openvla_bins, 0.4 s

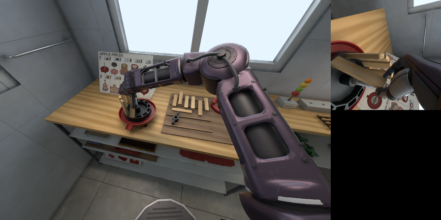R -170 -75 562, 17 15 97, -97 -18 19, 12, tips 13 22 105, 12 58 106, 6 36 62, -8 34 55, -18 33 50. Base. Camera 525, 0 -71 -70

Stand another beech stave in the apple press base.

126 132 118 111 124 132 0 128 128 128 128 128 128 128 128 126 128 128 127 128 128 126 128 128 128
